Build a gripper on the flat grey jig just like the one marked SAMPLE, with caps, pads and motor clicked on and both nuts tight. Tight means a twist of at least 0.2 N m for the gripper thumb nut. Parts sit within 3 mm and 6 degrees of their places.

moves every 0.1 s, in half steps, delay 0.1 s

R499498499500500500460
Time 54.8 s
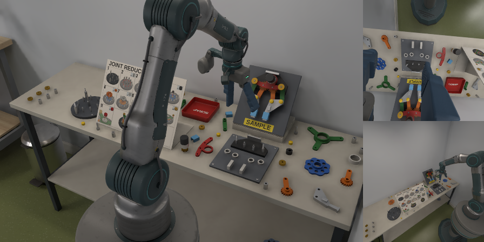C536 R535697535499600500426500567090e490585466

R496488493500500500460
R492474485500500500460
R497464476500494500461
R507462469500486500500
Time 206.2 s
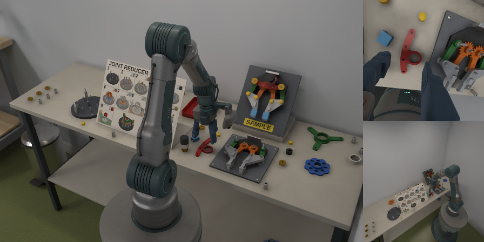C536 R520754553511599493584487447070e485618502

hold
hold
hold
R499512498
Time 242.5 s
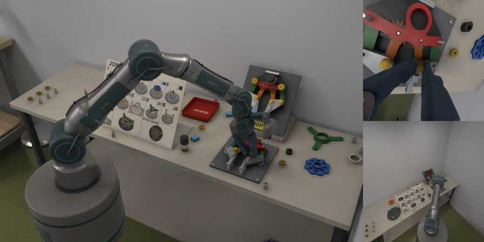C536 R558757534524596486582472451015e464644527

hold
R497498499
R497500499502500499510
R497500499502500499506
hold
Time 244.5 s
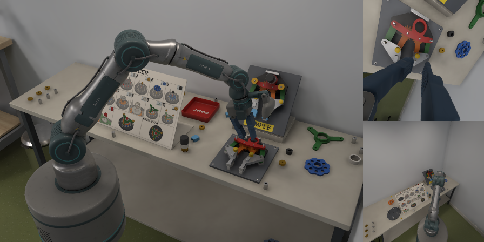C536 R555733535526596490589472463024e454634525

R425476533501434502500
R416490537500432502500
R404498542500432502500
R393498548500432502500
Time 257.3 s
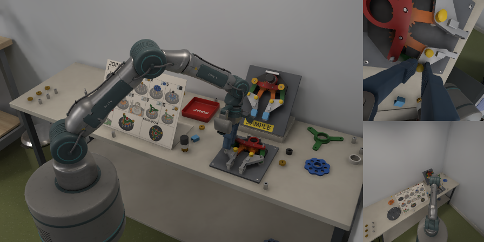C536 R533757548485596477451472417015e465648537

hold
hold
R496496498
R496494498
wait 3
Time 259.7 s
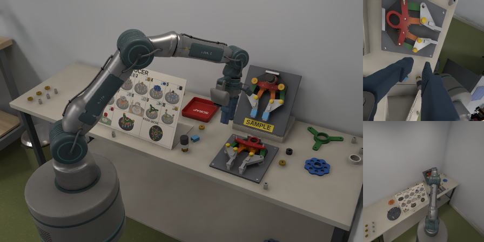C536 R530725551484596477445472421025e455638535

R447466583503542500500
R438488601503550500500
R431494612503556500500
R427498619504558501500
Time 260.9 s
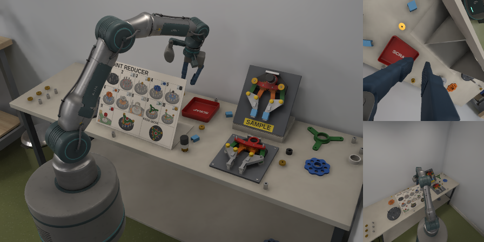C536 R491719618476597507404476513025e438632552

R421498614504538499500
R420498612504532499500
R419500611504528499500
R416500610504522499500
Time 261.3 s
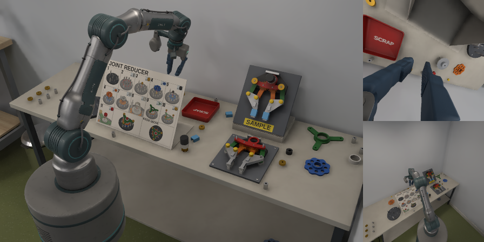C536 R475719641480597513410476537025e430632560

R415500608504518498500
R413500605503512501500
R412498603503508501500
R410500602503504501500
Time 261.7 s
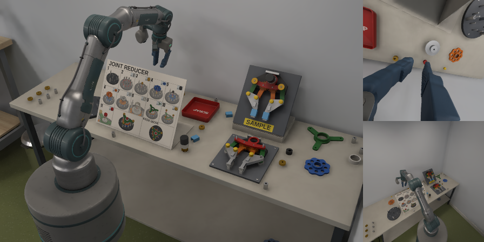C536 R458719663482597516415477547025e424636570

R409500603
R410500600
R410500601
R413506597
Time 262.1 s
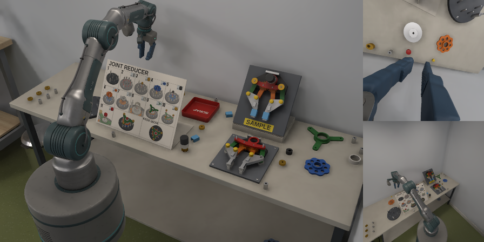C536 R439719685482597516415477548025e418645583

R417520592
R428546579
R440572565
R459598545
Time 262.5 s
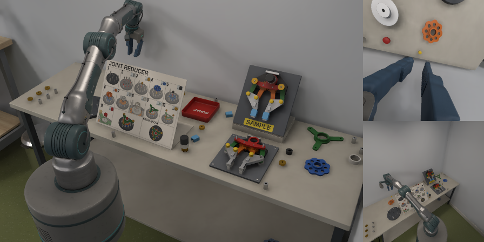C536 R423726703482597516415477548025e412663598

R475610528
R486604512
R495586503
R499560498
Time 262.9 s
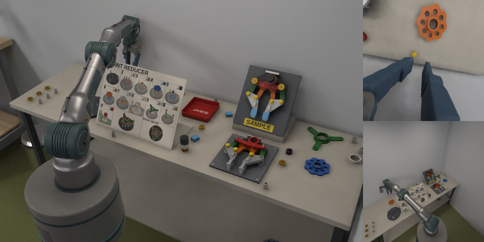C536 R418747709482597516415476548025e410676605

R500540496
R500518496
R501504497
hold
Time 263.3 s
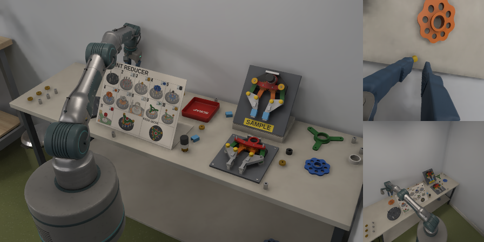C536 R418755709482597517415476548025e410677606

hold
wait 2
R500496493
R502496492
R502494492
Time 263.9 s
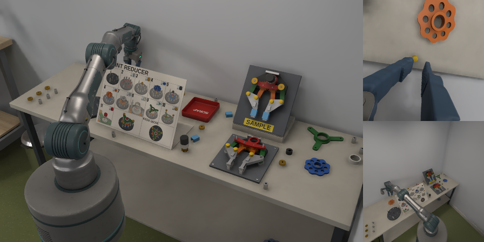C536 R418755709482597517415476548025e410677605

hold
hold
hold
R502512496
R503528498500502500500
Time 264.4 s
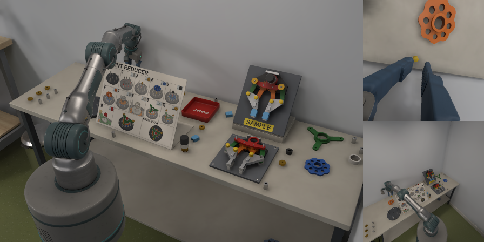C536 R418755708482597517415476548025e410676605

R503544498
R502546499
R500538496
R500526496
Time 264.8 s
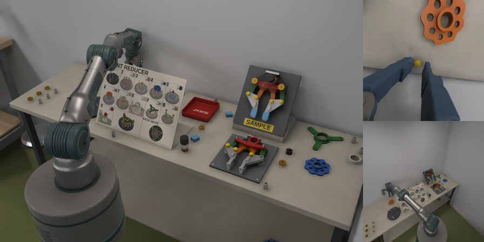C536 R419763709482597517416476548025e410680607

R501512495
R502508496
R502504496
hold
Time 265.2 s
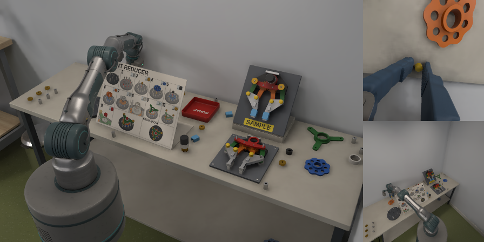C536 R419767708482597517416476548024e410681607

hold
R501504497501500502488
hold
hold
R498500497502498499500
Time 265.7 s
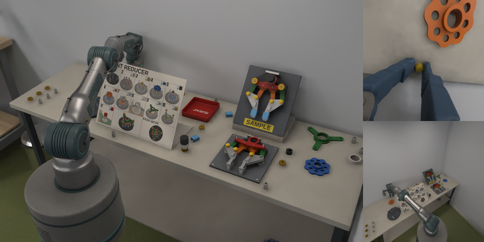C536 R419767708482597517416476549016e411682607

hold
R498500497500500500500
hold
hold
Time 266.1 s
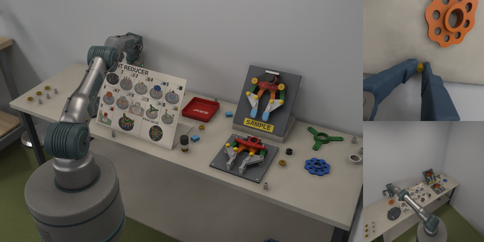C536 R419767709482597517416476548015e411682607

R500482496
R501462495
R507432489
R517418481
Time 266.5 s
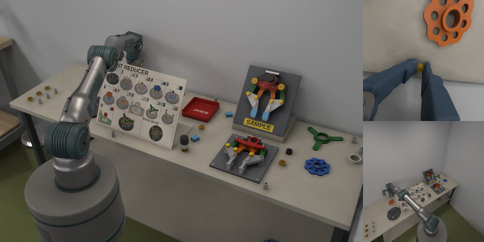C536 R419764709482597517416476548015e411680606

R535422465
R556440449
R580464430
R595484417
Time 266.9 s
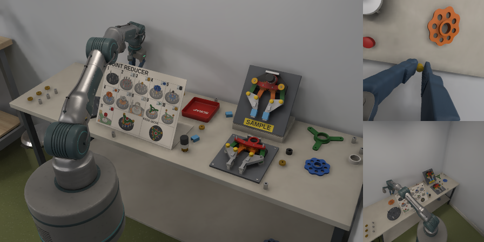C536 R426750703482597517416476548015e413668601

R603496407
R605496406
R605496406
R604496409
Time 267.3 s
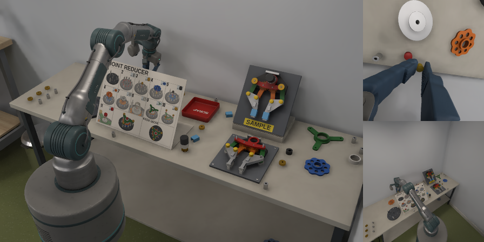C536 R446748685482597518416475548015e423656590

R604496409
R603496407
R604498404499502498500
R601498404
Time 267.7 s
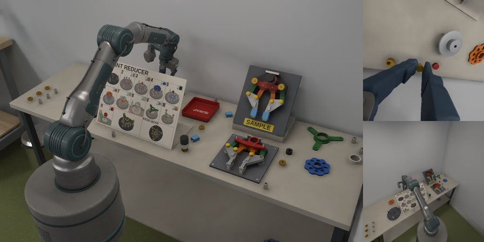C536 R468748667482597518416475548015e433650580

R600496401499504498500
R597498400497508499500
R594496396497510499500
R590498396499510498500
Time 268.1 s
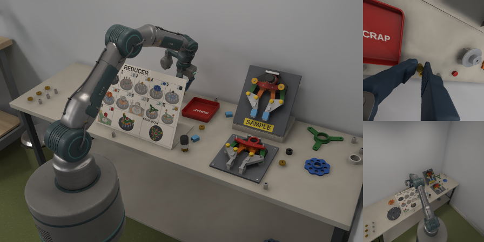C536 R489748647482597518417475551015e442647570

R587498392499512498500
R585498391499516498500
R583496389500518500500
R579496386500520500500
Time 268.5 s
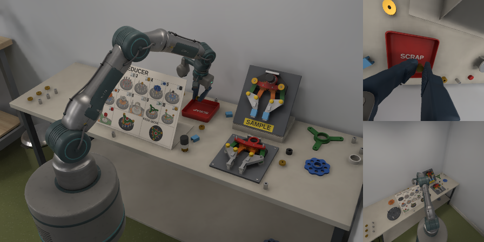C536 R507748625484597520422476558015e450645559

R576498384499520498500
R571498384499522499500
R570498382499524499500
R569498383499526499500
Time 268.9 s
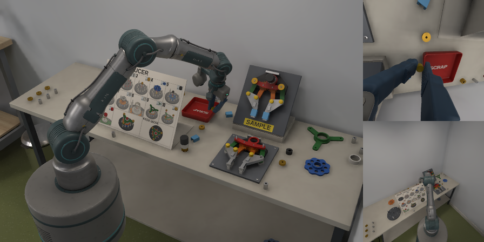C536 R524748602487597523431475568015e456643547

R568498381499526499500
R567498382498526499500
R568496381498526499500
R569496382498526499500
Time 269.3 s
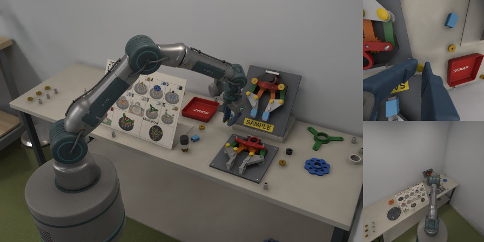C536 R538748578492597524445475580015e462644535

R569496381500524500500
R568498382500524500500
R565500389498524499500
R559504399499522497500
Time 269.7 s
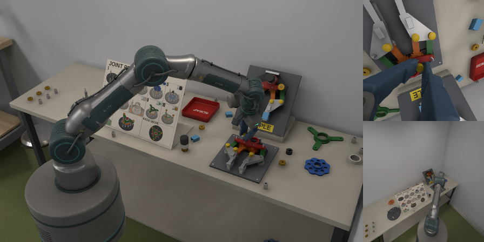C536 R553748553496596526460474588015e469649524

R547508417499518497500
R534512438499514497500
R519516466498508499500
R508518486
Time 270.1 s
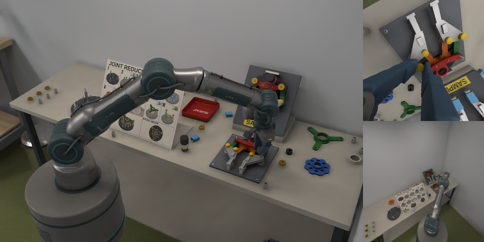C536 R564750536499597526472475593015e474655515

R499512496500502500500
hold
R496496501501500498500
hold
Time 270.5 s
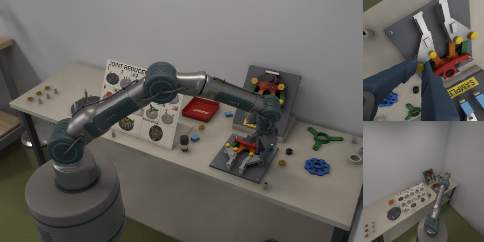C536 R565753533500597526474475593015e475658514

hold
R498496499
hold
R496496501
R495496503
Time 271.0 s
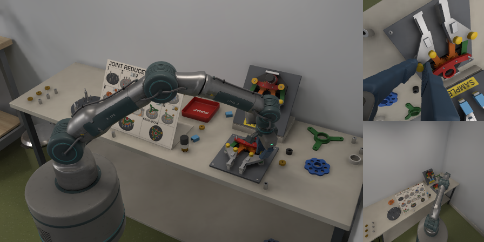C536 R565753534500597526474475593015e475657514

R495496503
hold
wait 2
R498500501
R498504501502500501500
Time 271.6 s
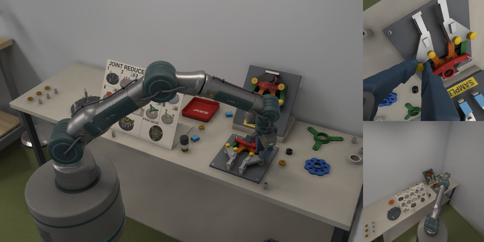C536 R565753534500597526474475593015e475657515

R498508501
R498506499
R496506499
R496506499
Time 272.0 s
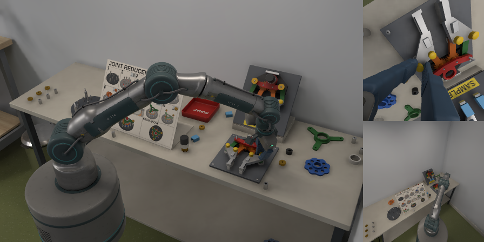C536 R565755534500596526474474593015e476658514

R496508499
R498506501500500500490
R498506501
R496508499
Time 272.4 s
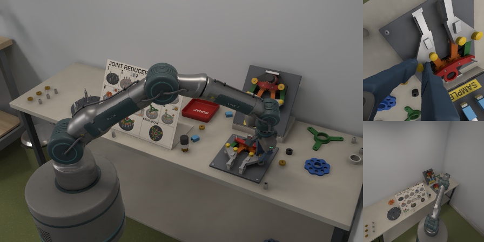C536 R565757534500596526474474593015e476659514

R496512499
R496516499
R496518501
R496520501
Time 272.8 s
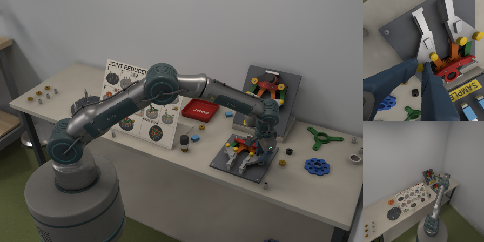C536 R565757534500596527474474593014e476659514

R496524501
R498498499500500500500
hold
hold
hold
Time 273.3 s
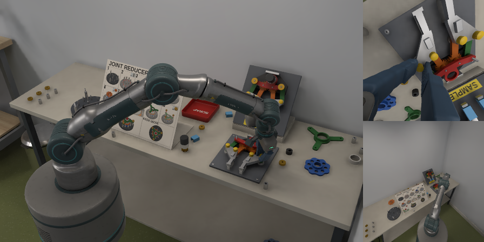C536 R565757534500596527474474593015e476659514

hold
hold
R494496500
hold
hold
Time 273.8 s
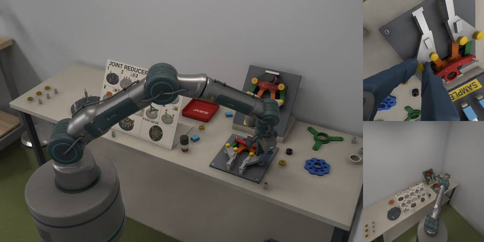C536 R565757534501596527474474593015e476659514

R496494499499500502500
hold
hold
R498498499
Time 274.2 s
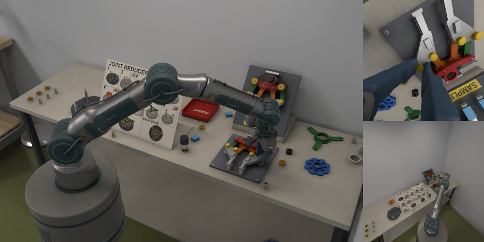C536 R565757534500596526474474593015e476659514

R498500499499500498510
R498498499499500498507
hold
hold
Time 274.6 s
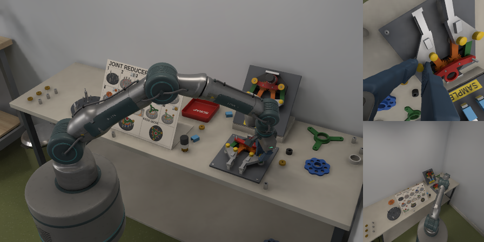C536 R565756534501597526474475593021e476658515

hold
hold
hold
R496480501
R495462503
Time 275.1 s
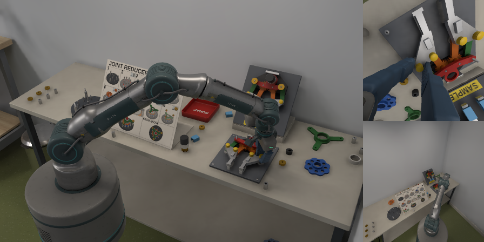C536 R565757534501597526474475593022e476659515

R486444505
R471442509500498500513
R442452518499496502500
R414466527498494501500
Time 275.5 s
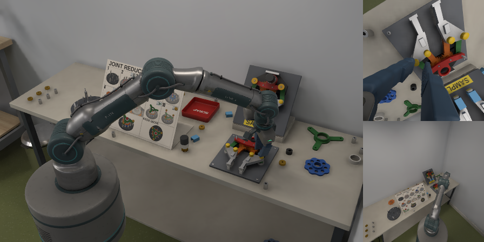C536 R563748535501597526473475593022e472653515

R389480534498492501500
R374490539497490503500
R369496539497490503500
R367498541497490503500
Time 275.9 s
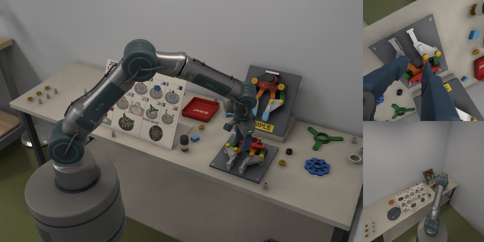C536 R539744543498597524468477592035e454634519

R365496540497490503500
R368496541497490503500
R369498540497490503500
R368498539497490503500
